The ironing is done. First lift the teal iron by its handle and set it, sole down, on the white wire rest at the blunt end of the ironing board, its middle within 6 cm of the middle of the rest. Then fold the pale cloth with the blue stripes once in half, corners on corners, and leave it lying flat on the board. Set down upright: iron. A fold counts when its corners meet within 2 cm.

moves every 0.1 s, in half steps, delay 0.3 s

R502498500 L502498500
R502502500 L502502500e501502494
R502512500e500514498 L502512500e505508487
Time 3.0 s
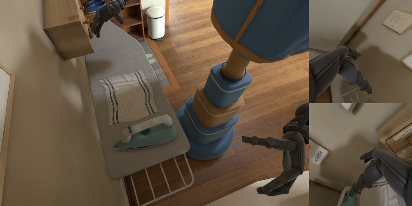C559 R448605407525516404403512477096t517487622i529606624m506607625r482607621e536594470 L564609269402515489489500599096t517513622i529394624m506393625r482393621e672588337

R504524501e500530498 L504526501e508520481
R504538501e501540496 L504538501e506532483
R502548500e499542494 L501548502e500540492
R501546502e499540496 L501548502e499540496
R501538502e500540498 L502540500e501538494
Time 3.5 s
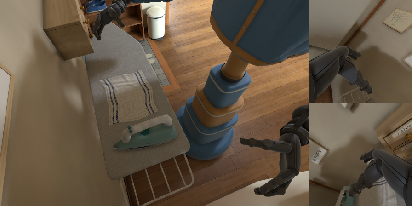C559 R449611406525516404404513477096t517487622i529606624m506607625r482607621e537600470 L564615269402515489489500599096t517513622i529394624m506393625r482393621e673592334

R502536500e500540498 L502536500e502536490
R502536500e500540500 L502536500e502536492
R502538500e498540500 L502538500e501538496
R502538500e500542498 L501538502e501536494
R502536500e500542498 L501538502e502536492
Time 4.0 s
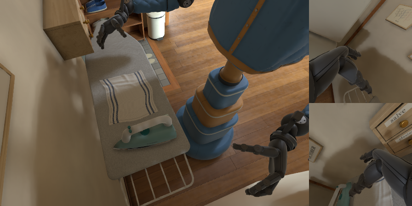C559 R449623406525516404403512477096t517487622i529606624m506607625r482607621e536612469 L564627269402515489489500599096t517513622i529394624m506393625r482393621e673603333

R501536502e500542500 L502536500e501536494
R501536502e500542500 L502536500e501536494
R502530500e500542500 L502532500e504534491
R502520500e500536502 L504520501e507524489
Le504510493
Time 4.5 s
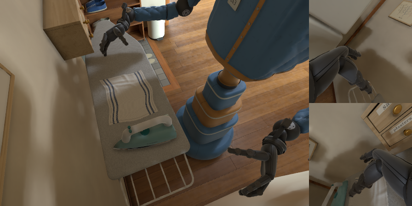C559 R448635407525516404403512477096t517487622i529606624m506607625r482607621e536623469 L564638269402515489489500599096t517513622i529394624m506393625r482393621e673613331

hold
hold
hold
R502498500
hold
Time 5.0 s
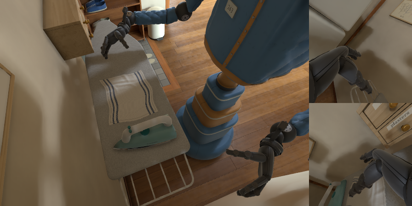C559 R448637407525516404403513477096t517487622i529606624m506607625r482607621e537628469 L564641269402515489489500599096t517513622i529394624m506393625r482393621e675616330

L499498504
L496494507500502502500
L491490510499506504500
L486488515499508506500
L480486522499512506500
L475484529498514508500
L471482534496516507500
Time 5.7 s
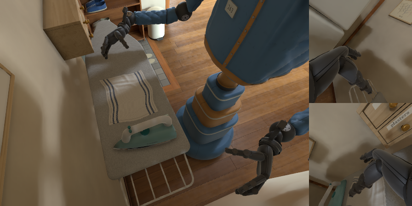C559 R448637407525516404403512477096t517487622i529606624m506607625r482607621e537628469 L561640271401513493493500600096t517513622i529394623m506393625r482393621e674617330

L470482540498518508500e491506496
L467484544499520506500e490508498
L466484548499522506500e488512499
L465484553499524506500e485512501
L465486555501524502500e485512501
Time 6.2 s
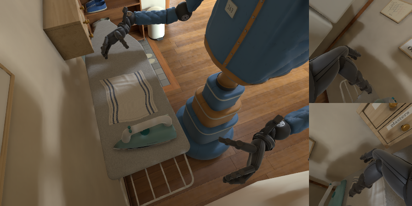C559 R448637407525516404403513477096t517487622i529606624m506607625r482607621e537628469 L554636280400507507507502600096t517513622i529394623m506393625r482393621e671619330

L465490555502524500500e484512498
L466496556500524498500e482512498
L467500554499522494500
L470502550500518492500
L473504547500516490500e482512500
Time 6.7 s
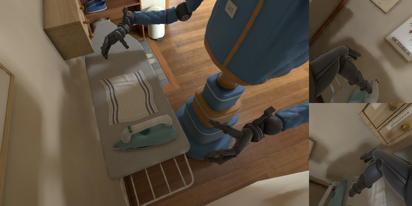C559 R448637407525516404403513477096t517487622i529606624m506607625r482607621e537628469 L544633296404504529529502596096t517513622i529394623m506393625r482393621e667622331

L472506541501514488500e481512495
L474510533501508488500e480512497
L478510526501504488500e480512499
L479508518499500485500e479512501
L479504510499496487500e478512499
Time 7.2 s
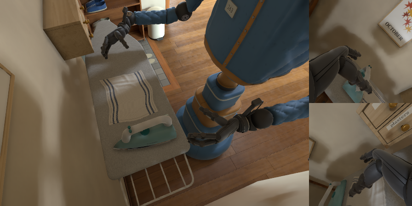C559 R448637407525516404403513477096t517487622i529606624m506607625r482607621e537628469 L534635310411514544544497590096t517513622i529394623m506393625r482393621e662626331

L483502502498492489500e480512499
L484500496498490489500e480512499
L486496491497486493500e480510499
L489490487497484495500e480508499
L491486484497482497500e481508502
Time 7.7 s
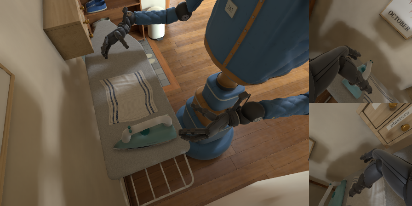C559 R448637407525516404403513477096t517487622i529606624m506607625r482607621e537628469 L528638312411525539539493592096t517513622i529394623m506393625r482393621e656629331

L492484482498482501500e482508500
L494482480497482503500e484508500
L496480481497482503500e484506500
L498478483497484503500e485506501
L499478485497486505500e488506499
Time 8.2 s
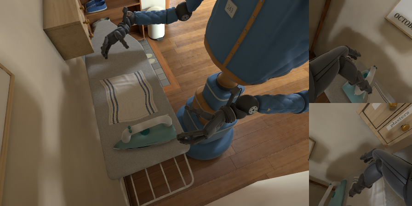C559 R448637407525516404403513477096t517487622i529606624m506607625r482607621e537628469 L525635307407527525524494597096t517513622i529394623m506393625r482393621e651631332

L501480486497488505500e490504500
L503482488497490505500e492504500
L502486492499492504500e494502501
L501490496e494502501
L502494499500498502500e496502501
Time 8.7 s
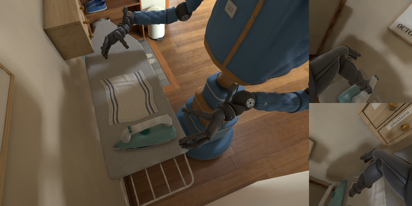C559 R448637407525516404403513477096t517487622i529606624m506607625r482607621e537628469 L524629302403523511511498599096t517513622i529394623m506393625r482393621e649632332

hold
hold
hold
hold
hold
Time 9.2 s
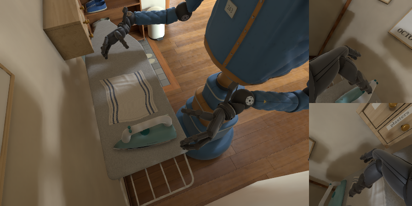C559 R448637407525516404403513477096t517487622i529606624m506607625r482607621e537628469 L524628301403521508507499600096t517513622i529394623m506393625r482393621e648633332

L504496501
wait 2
L492496508502494492500t500499501i500501501m500502500r500502500
L479494518504488484500t500493502i499507501m500507500r501507500
L463490528505484477500t500489501i499511501m500512500r501512500e422520498
L453490536507478469500t500486501i499514500m500512500r501512500e394520490
L449492535506476464500t500493500i500504500m500501500r501506500e374516493
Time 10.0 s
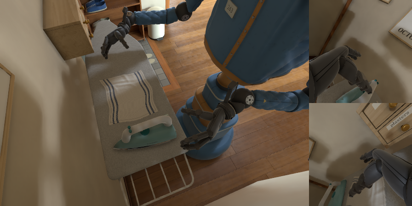C559 R449637407525516404403512477096t517487622i529606624m506607625r482607621e537628469 L523628302403525505504497600096t517511622i529396624m506394625r482395621e643634333

L449498533508476465500t500489501i500506501m500503500r501506500e367508498
L450502529508478465500t500498500i500503500r500502500e367496498
L449506525508478465500t500499500m500505500r500503500e370484513
L446516520508476465500t500498500m500501500e377476533
L447524516508476465500t501482499i499508500m500505500e389466526
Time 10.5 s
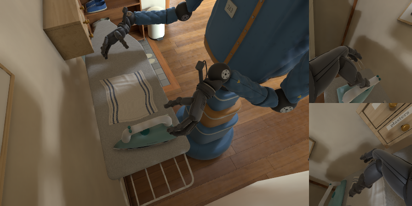C559 R448637407525516404403513477096t517487622i529606624m506607625r482607621e537628469 L509628311416553488481493598071t517495624i528410625m506406625r483409621e610637332

L455526510507480471500t500501500i500499500m500502500e409464503
L463526500505486479500m500502500e430468490
L475526494504490484500e451474482
L485520494503492488500i500499500e465478482
L495510495e482488488
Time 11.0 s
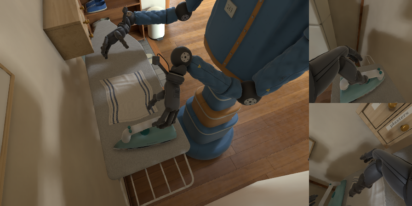C559 R448638407525516404403513477096t517487622i529606624m506607625r482607621e537628469 L496635315440577477460496591061t517489624i527414625m506411625r484411621e583629336

hold
L502498499
hold
L500500500t500499500i500503500m500503500r500503500
L494516499t500494500i499508500m500508500r501508500e496496491
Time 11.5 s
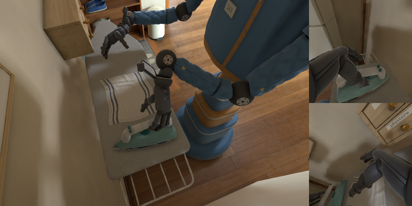C559 R448637407525516404403513477096t517487622i529606624m506607625r482607621e537628469 L492639314447581475455498589068t517495624i527411625m506411625r484411621e578626333

L488534497t500490500i499512500m500512500r501512500e494494482
L483540494t500490500i499512500m500512500r501512500e491494488
L481536494502502500500t500491500i499512500m500512500r501512500e490494500
L485528494t500491500i500505500m500505500r500501500
L490518498t500495500m500501500r500500499
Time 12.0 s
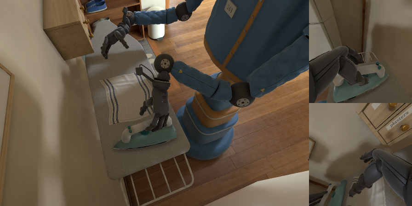C559 R448637407525516404403513477096t517487622i529606624m506607625r482607621e537628469 L489645313447581475455498589048t517487624i526423625m506423625r485422621e577625331

L496508499t500494499i500506499m500502499r500502500
Lt501482495i499514497m500506498r500503499
Lt503469489i498522494m500510497r500505499
Lt503475491r500505499
L501496504i498522494m500510498r500503500
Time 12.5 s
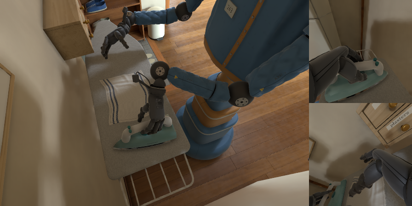C559 R448637407525516404403513477096t517487622i529606624m506607625r482607621e537628469 L487650312446581476455497589024t517470622i526430625m506430624r485429620e576625331

Lt504473489i498527492m500512497r500503500
Lt504472488i498528491m500513496r500503500
Lt505468486i497530489m500515495r500504500
hold
Lt506468485r500503500
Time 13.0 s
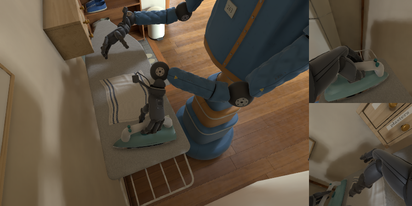C559 R448637407525516404403512477096t517487622i529606624m506607625r482607621e537628469 L487650312446581476455497589021t516469622i526431625m506433624r486434620e576625331

Lr500503499
L501496504
L501484502r500503500
L502470499
L508454485
L516442467
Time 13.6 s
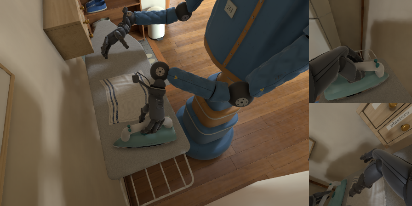C559 R448637407525516404403513477096t517487622i529606624m506607625r482607621e537628469 L487650312446581476456497590020t516469622i525431625m506433625r486439619e576625331

L527450445t508466484r500503499
L534468426e522502448
L536482418498502500500e530502443
L534488417e533502448
L533492419e534500452
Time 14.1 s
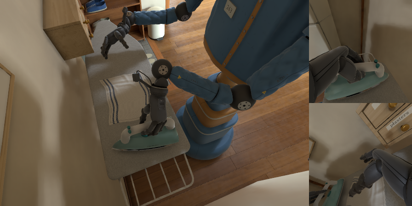C559 R448637407525516404403513477096t517487622i529606624m506607625r482607621e537628469 L491641301446581477456496590021t516470622i525432625m506434625r486441619e580625323

L535492422e533498454
L535492422498502500500e533496456
L534496424e534496461
L526506440e527496471
L519516461t509465484i498527490r500501500e519498482
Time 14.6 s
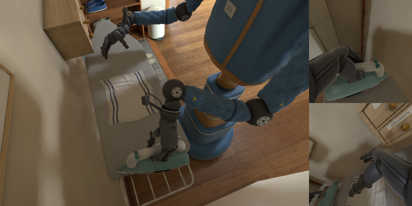C559 R448637407525516404403513477096t517487622i529606624m506607625r482607621e537628469 L498641280446581477457497590021t516470622i525432625m506434625r486441619e590625310

L512518482
L507514496
L504504501
hold
hold
